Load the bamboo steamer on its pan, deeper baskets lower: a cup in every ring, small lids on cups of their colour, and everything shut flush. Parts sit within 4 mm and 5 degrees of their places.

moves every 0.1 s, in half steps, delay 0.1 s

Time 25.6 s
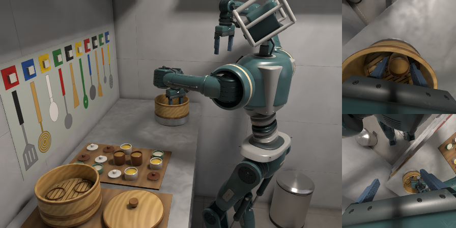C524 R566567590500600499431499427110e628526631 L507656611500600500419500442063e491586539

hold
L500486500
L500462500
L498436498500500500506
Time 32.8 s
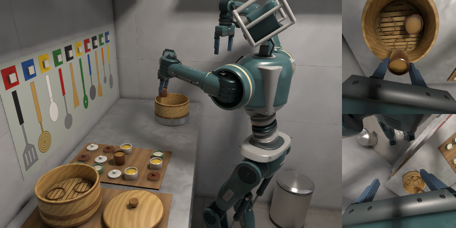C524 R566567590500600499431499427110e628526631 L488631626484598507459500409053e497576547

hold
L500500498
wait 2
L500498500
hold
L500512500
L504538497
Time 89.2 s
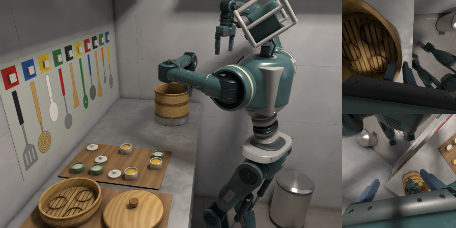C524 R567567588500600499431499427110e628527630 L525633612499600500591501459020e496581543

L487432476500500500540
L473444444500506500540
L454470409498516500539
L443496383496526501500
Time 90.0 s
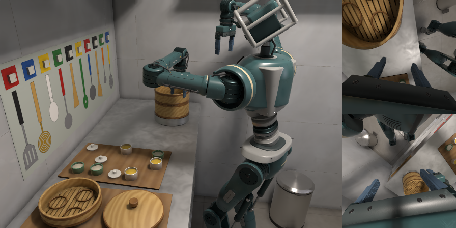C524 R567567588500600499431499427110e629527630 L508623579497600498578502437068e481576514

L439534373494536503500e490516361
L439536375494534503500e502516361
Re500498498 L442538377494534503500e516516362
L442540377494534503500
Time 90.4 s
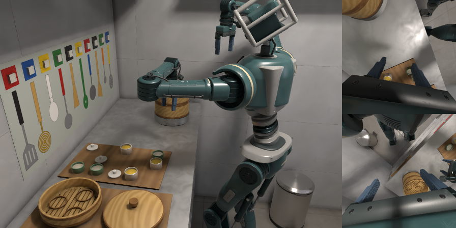C524 R567567588500600499431499427110e628526630 L495630553494600496560501420068e479580486

L442540377496534503500
L440538379497534505500
L440540379497534505500
L440542379497534505500
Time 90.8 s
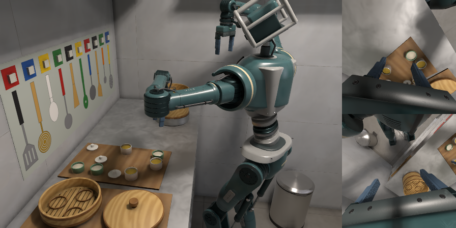C524 R567567588500600499431499427110e629526630 L484638530490599497541501409068e488584457

L440542379497534505500
L440544381499534504500
L440544381499534504500
L443544383499534504500e573496443
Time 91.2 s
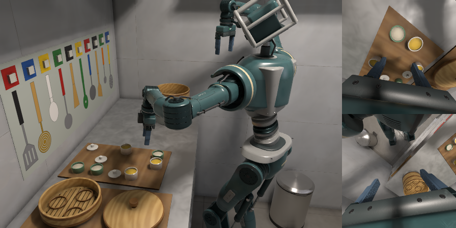C524 R567567588500600499431499427110e629526630 L470648502486599499515501401068e504584436

L446542386499530504500e559500458
L453536403499520504500
L464526430
L480518459
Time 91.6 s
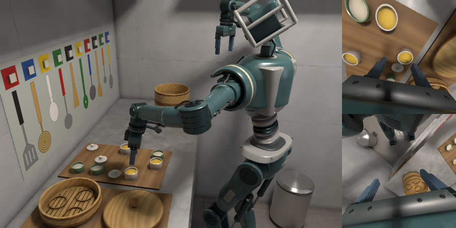C524 R567567588500600499431499427110e629526630 L459656480483599501497500400068e517583426

L491506483
hold
hold
L500500502
hold
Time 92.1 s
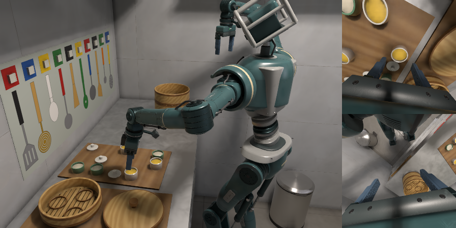C524 R567567588500600499431499427110e629526630 L457658476483599500497500400068e519582426

hold
L502528502500502500500
L504554501
L504564499
L502556500500500500478
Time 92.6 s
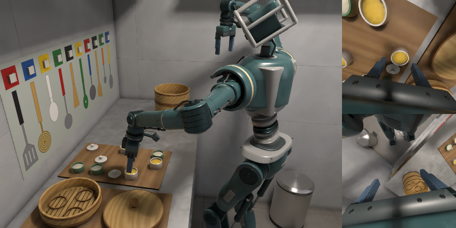C524 R567567588500600499431499427110e629526630 L458663477483599500496500400068e517582427

L500534500
L500514500
hold
hold
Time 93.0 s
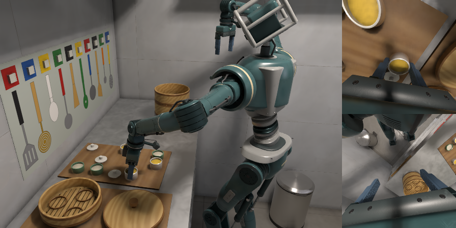C524 R567567588500600499431499427110e629526630 L458671477483598500496500400053e514582428

hold
hold
L502502500500500500504
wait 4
L502480500
L502458502e520504486
L502446512
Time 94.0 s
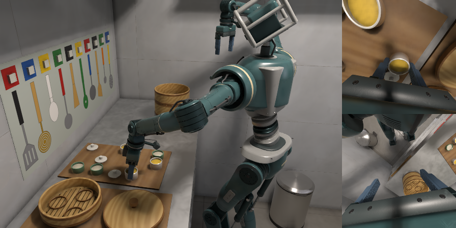C524 R567568588500600499431499427110e629526630 L458670477483598500496500400053e515582428

L503448526
L508448553500502500500
L514446583500504500500
L520444604500506500500
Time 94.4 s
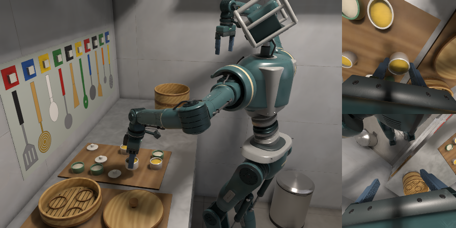C524 R567567588500600499431499427110e629526630 L459660480483598500496500400053e516583427

L524444614500510500500
L525446619500510500500
L523446620502510500500
L523448622502510500500
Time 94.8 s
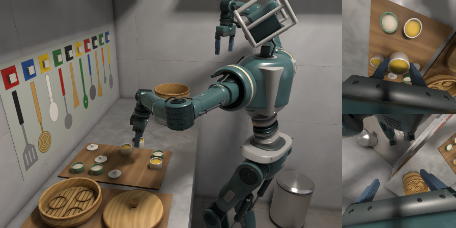C524 R567567588500600499431499427110e629526630 L464647505483598501490499401053e504584436

L523450622500512500500
Re498500500 L524452624500512500500e432490601
L524456624500510500500e439482607
L524456624500510500500
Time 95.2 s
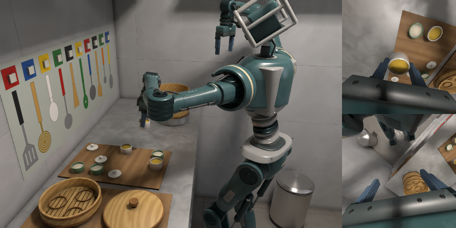C524 R567567588500600499431499427110e629526630 L469636531483599503482500402053e489584455

L526460623500510500500
L524462626502512500500
L525464628502512500500
L525466628502510500500
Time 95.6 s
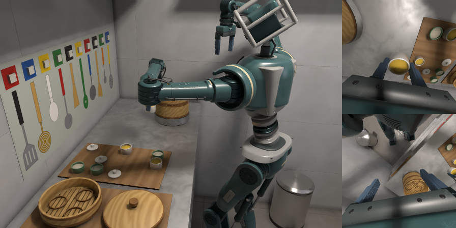C524 R567567588500600499431499427110e628526630 L474628557483599504475500403053e480580480

L527468627500510502500e502478628
L527472627500512502500e514474624
L525476630502512502500
L525482630502510500500
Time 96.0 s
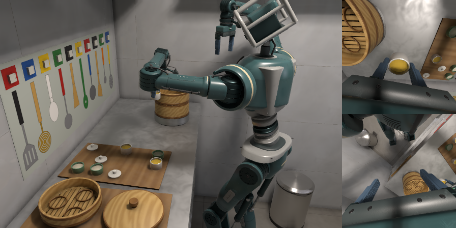C524 R567567588500600499431499427110e628526630 L480621583484599505467499406053e480576507

L525486630502510500500
L525494628500510502500
L523500618502508502500
L517502590
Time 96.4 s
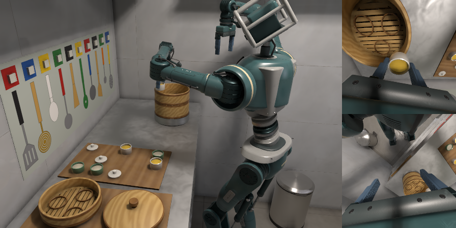C524 R567567588500600499431499427110e628527630 L485618610485599506461499408053e489574533

L509504559
L501502528
hold
L498500500
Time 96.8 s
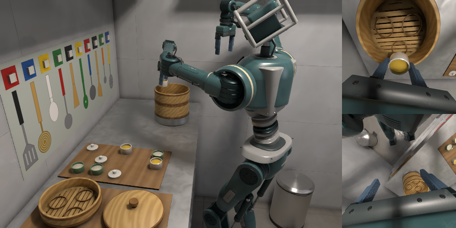C524 R567567588500600499431499427110e629527630 L488619624485599507459500409053e499574546

hold
hold
L498522502
L498548502
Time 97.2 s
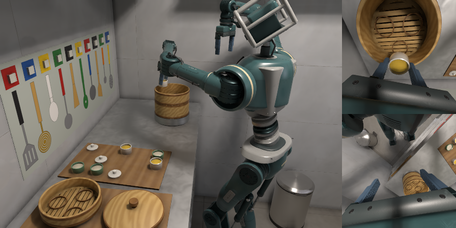C524 R567567588500600499431499427110e629527630 L488619625484598508459501409053e499574546

L498570502
L500574500
L500560500
L500540500
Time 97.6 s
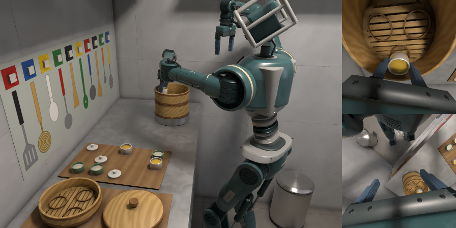C524 R567567588500600499431499427110e629527630 L488633625484598507459500409053e498580546

L500526500
L502520500
L500512500
L500506500
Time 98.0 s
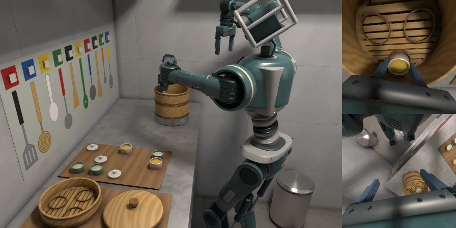C524 R567567588500600499431499427110e629527630 L488638625484598507459500409053e498584546

L500504500
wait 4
L500500500
hold
hold
hold
L500500500500500500510
L500500500500500500509
hold
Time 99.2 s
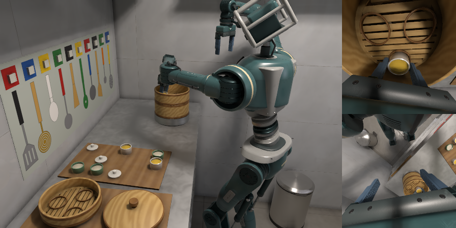C524 R567567588500600499431499427110e629527630 L488638625484598507459500409061e498584546

hold
L500492500
L500468500
L500442498500500500506
L499420496
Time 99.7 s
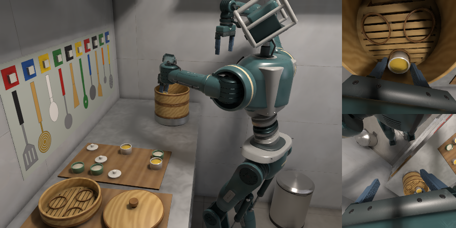C524 R567567588500600499431499427110e629527630 L488637625484598507459500409062e498582546

L497420476500498500500
L496438438498492498500
L494466397497482496500
L493494371499474494500
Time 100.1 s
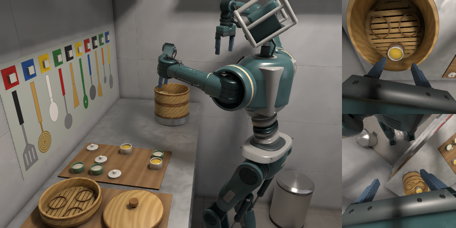C524 R567567589500600499431499427110e629527630 L488622621484598507460500408068e495575540

L493512359499468494500
L497526356497464494500
L497532358497464493500
L498538360497464493500
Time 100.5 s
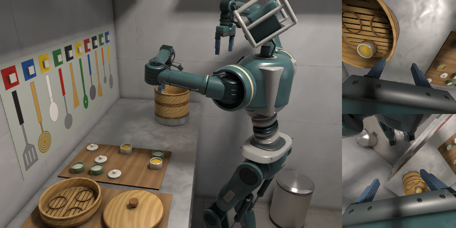C524 R567567588500600499431499427110e629527630 L486622591486599503481501402068e482576516

L496542360498464492500
L496546362499464494500
L496548362499464494500
L498550364498464492500
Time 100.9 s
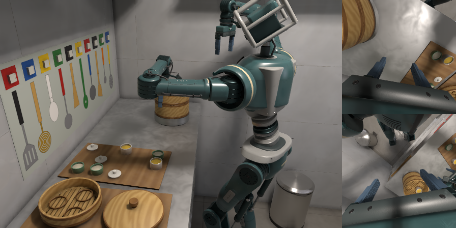C524 R567567588500600499431499427110e629527630 L485630563490600500507501400068e479581489

L498552364500464492500
L497552366501464494500
L497552368501464494500
L497554370501464494500
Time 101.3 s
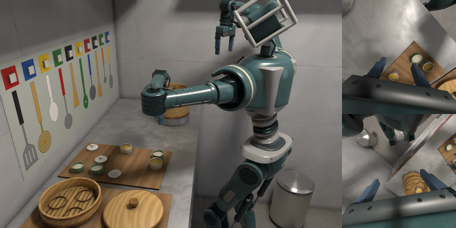C524 R567567588500600499431499427110e629527630 L485640534495600499532501405068e486585460

L496556372501468496500
L495556377501474496500
L495550389501480496500
Re500500500 L496536417500488498500e564490449
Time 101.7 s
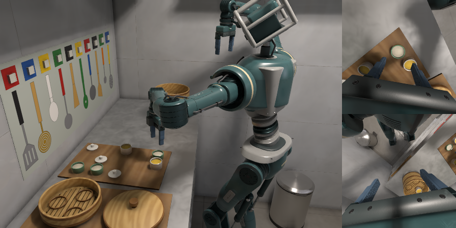C524 R567567588500600499431499427110e629527630 L484652508499600500553500415068e504584436

L498522447500494500500
L500510478
hold
hold
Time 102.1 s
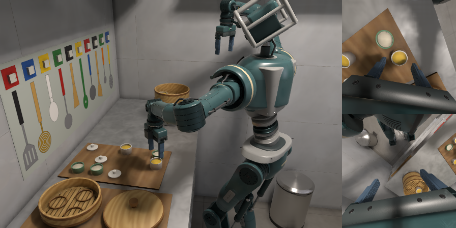C524 R567567588500600499431499427110e629527630 L483658495500600500558500419068e513582429

hold
hold
L500528500
L500556498
L500568498498498500500
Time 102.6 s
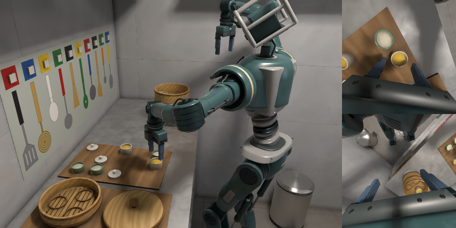C524 R567567588500600499431499427110e628527630 L483661495500600500558500418068e513582430

L500558498500498500478
L500536500500500500500
L500514500
hold
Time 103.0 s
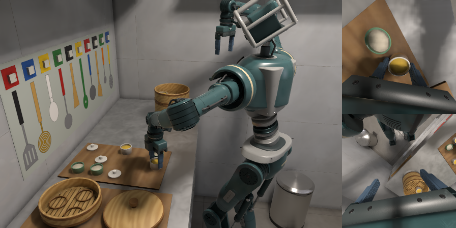C524 R567567588500600499431499427110e628527630 L483671495500600499558499419054e508583432

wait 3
L500502502500500500504
hold
hold
L500502500
hold
hold
L500478500
L500454502
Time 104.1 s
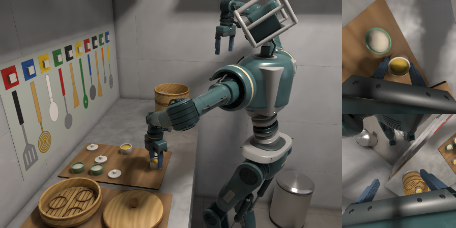C524 R567567588500600499431499427110e629527630 L483671495500600499558499419053e508583433

L503430514
L506420531500504500500
L510418563500520500500
L517422590500538500500
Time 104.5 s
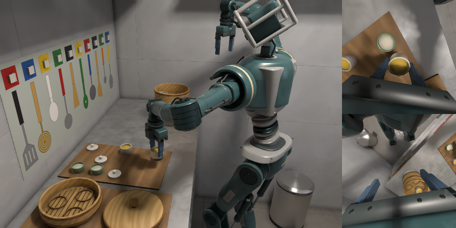C524 R567567588500600499431499427110e628527630 L484659498500600500558500418053e510582431

L520426606500548500500
L522432612500552500500
Re500500500 L522438614500552498500e419500599
L523444618502552498500e426492612
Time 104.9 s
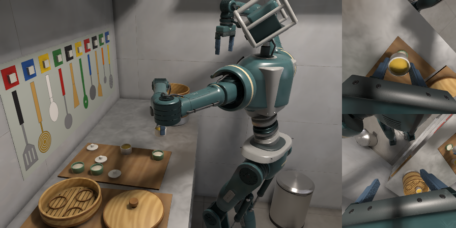C524 R567567588500600499431499427110e628527630 L488641521500600499525499403053e496585444

L523446620502552500500e436486620
L525450621500552500500e445484629
L525454621500552500500e458482630
L526458623502552500500e472480632
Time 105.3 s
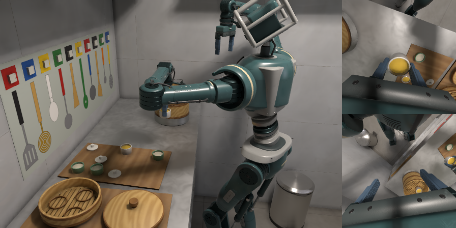C524 R567567588500600499431499427110e628526630 L493631543500600499492499400053e482582469

L524462626502552500500
L525464628502552500500
L527470627502552500500
L527474627502552500500
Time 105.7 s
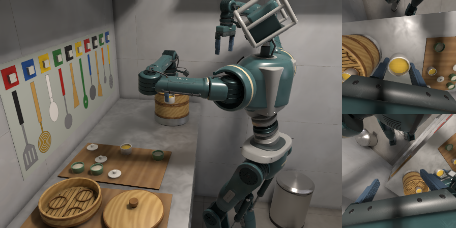C524 R567567588500600499431499427110e628527630 L499622573500600499451500413053e479578498

L524482624502550502500
L522488616502546502500
L520496602500536500500
L517502588500526500500
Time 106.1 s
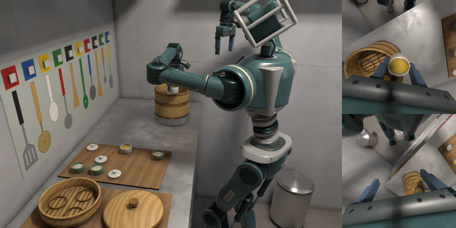C524 R567567588500600499431499427110e628527630 L504619598500600500424500435053e485576523

L511506569502514502500
L508506551
L501504528
hold
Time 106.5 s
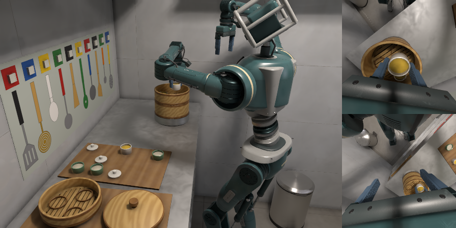C524 R567567588500600499431499427110e628527630 L507619611500600500419500442053e492576537

hold
L500500498
hold
hold
hold
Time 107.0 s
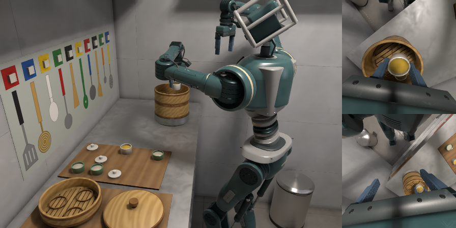C524 R567567588500600499431499427110e629527630 L507620611500600500419500442053e493576538

L500522498
L501546496
L501568494
L499572496
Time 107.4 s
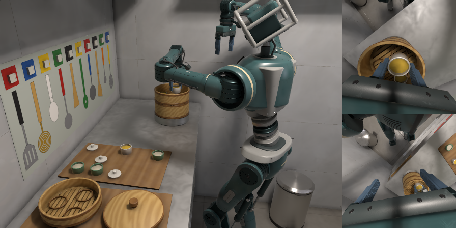C524 R567567588500600499431499427110e629527630 L507624611500600500419500442053e492578538

L500558498
L500538500
L502526502
L500522500
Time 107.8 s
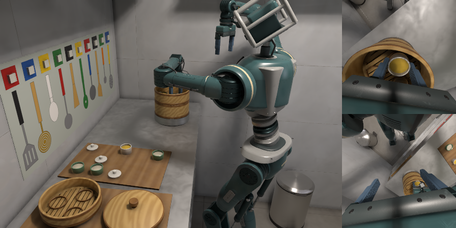C524 R567567588500600499431499427110e629527630 L507637611500600500419500441053e491584537

L500512500
hold
hold
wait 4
L500502500500500498510
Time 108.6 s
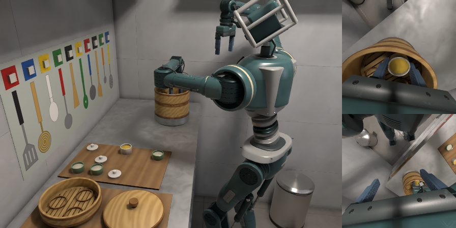C524 R567567588500600499431499427110e629527630 L507639611500600500419500441053e491586537

L500502500500500498509
hold
hold
L500488500
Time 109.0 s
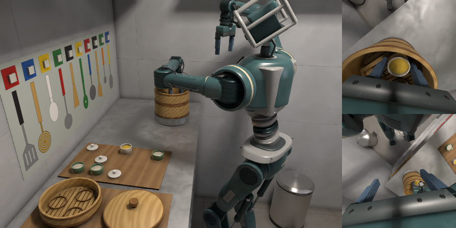C524 R567567588500600499431499427110e628527630 L507639611500600500419500441062e491586537

L500466500
L500444500
L500430500
L500434492500500500506
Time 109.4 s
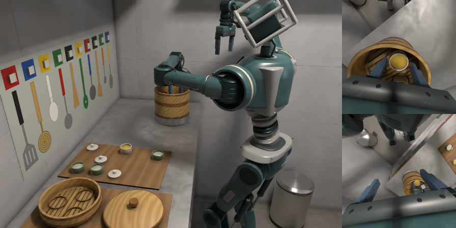C524 R567567588500600499431499427110e629527630 L507633611500600500419500441062e491583537

L499450476
L500470447
L501484412
L503504389e455498405
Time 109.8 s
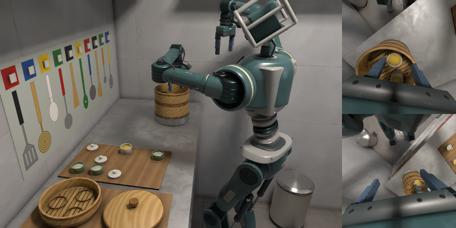C524 R567567588500600499431499427110e629527630 L507622605500600500419500442068e489578533

L506528381
L505552389
L506572403
L504572426
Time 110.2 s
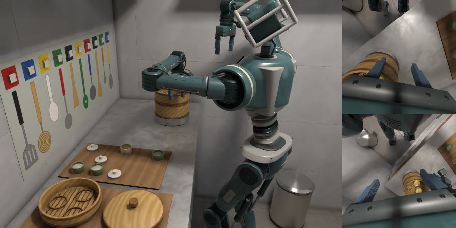C524 R567567588500600499431499427110e629527630 L508627582500600501419500442068e481580512

L503558451
L501534475
L502514489
L500504498
